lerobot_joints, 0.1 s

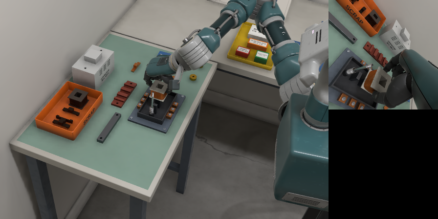R joints 122 61 -113 131 65 -88 75, 465 -221 95, -4 -24 -97, 99 -17 1, 25, tips 15 18 124, 15 72 125, 7 44 63, -10 42 56, -22 42 51. Torso joints 527. Base. Camera 294 740 977, 11 -70 -71, -97 -22 7
{"j1.pos": 122.1, "j2.pos": 60.6, "j3.pos": -113.5, "j4.pos": 131.2, "j5.pos": 65.2, "j6.pos": -87.8, "j7.pos": 74.6, "grip.pos": 26, "thumb_x.pos": 15.2, "thumb_y.pos": 17.6, "thumb_z.pos": 124.4, "index_x.pos": 14.8, "index_y.pos": 71.7, "index_z.pos": 125.4, "middle_x.pos": 6.6, "middle_y.pos": 44.3, "middle_z.pos": 63.2, "ring_x.pos": -9.8, "ring_y.pos": 42.0, "ring_z.pos": 56.2, "little_x.pos": -21.8, "little_y.pos": 41.6, "little_z.pos": 51.4, "t1.pos": 526.7, "forward.pos": 0.0, "left.pos": 0.0, "turn_left.pos": 0.0}

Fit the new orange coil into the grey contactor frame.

{"j1.pos": 121.2, "j2.pos": 60.7, "j3.pos": -113.8, "j4.pos": 131.4, "j5.pos": 64.1, "j6.pos": -87.4, "j7.pos": 75.3, "grip.pos": 11, "thumb_x.pos": 16.3, "thumb_y.pos": 38.1, "thumb_z.pos": 120.4, "index_x.pos": 17.5, "index_y.pos": 51.3, "index_z.pos": 120.3, "middle_x.pos": 6.6, "middle_y.pos": 44.4, "middle_z.pos": 63.1, "ring_x.pos": -9.9, "ring_y.pos": 42.1, "ring_z.pos": 55.8, "little_x.pos": -21.5, "little_y.pos": 41.7, "little_z.pos": 51.5, "t1.pos": 526.8, "forward.pos": 0.0, "left.pos": 0.0, "turn_left.pos": 0.0}
